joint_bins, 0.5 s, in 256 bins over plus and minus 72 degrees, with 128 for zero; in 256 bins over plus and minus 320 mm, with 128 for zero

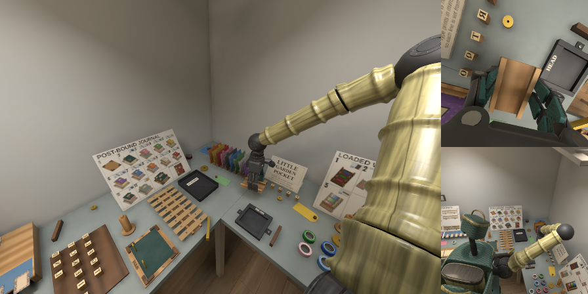R joints 161 47 -6 121 -60 -54 -4, 537 -482 89, -11 -1 -99, -46 89 4, 69. Torso joints 561. Base. Head -29 30. Camera 128 -46 634, 76 -42 -50, -49 -87 0

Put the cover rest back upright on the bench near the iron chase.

130 130 118 132 117 144 141 145 128 128 128 128 128 128
